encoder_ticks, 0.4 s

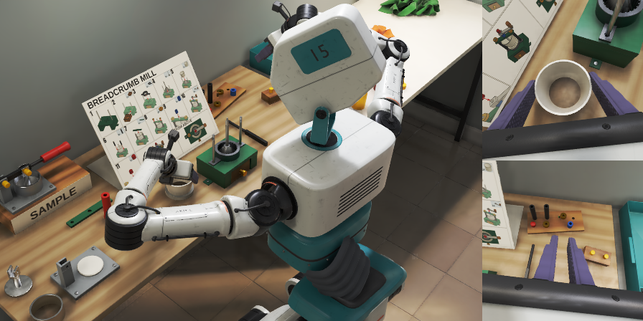R joints 116 59 -85 105 -98 84 44, 561 -284 254, 64 3 -77, 5 -100 0, 18. L joints 120 68 -124 125 -83 40 -1, 455 163 54, 37 -52 -78, -81 -58 0, 92. Torso joints 229. Base. Camera -630 963 1231, 55 -54 -64, -69 -73 2
3366,2716,1083,3245,938,3003,2549,18,3414,2818,639,3474,1099,2502,2038,92,229,0,0,2048

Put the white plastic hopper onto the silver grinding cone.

3366,2717,1083,3245,938,3003,2549,18,3502,2809,746,3444,1239,2643,2027,80,229,0,0,2048
